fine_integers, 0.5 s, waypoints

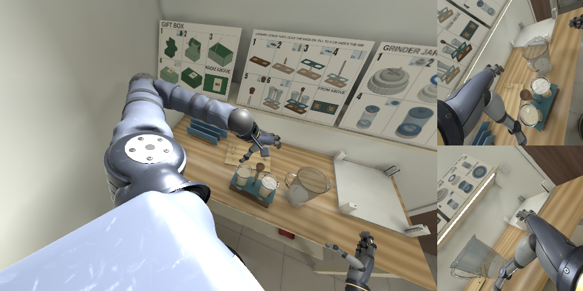R 543 -132 131, 38 92 0, 92 -38 1, 96, tips 15 -36 106, 21 130 107, 4 130 108, -13 131 104, -31 125 84. L 419 250 313, 0 -1 -100, -98 17 0, 96, tips 15 36 106, 21 -130 107, 4 -131 108, -12 -131 105, -31 -124 85. Base. Head 55 50. Camera 94 64 776, 37 53 -77, 82 -57 0
54280,-13195,13120,-14923,-10082,-14969,9600,1515,-3622,10574,2108,13005,10653,422,13040,10836,-1273,13079,10445,-3065,12491,8354,41900,24984,31332,20155,-24035,81,9600,1483,3623,10580,2074,-13014,10688,365,-13080,10800,-1250,-13065,10453,-3068,-12410,8460,0,0,0,9632,8707

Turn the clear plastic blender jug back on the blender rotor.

54277,-13232,13113,-14909,-10076,-14974,9600,1510,-3610,10579,2114,13002,10658,428,13048,10829,-1285,13073,10481,-3077,12536,8293,48600,13495,30636,21648,-22709,43,9600,1560,3607,10596,2070,-13012,10692,368,-13100,10823,-1244,-13091,10399,-3097,-12501,8331,-5,1,4,9602,8698
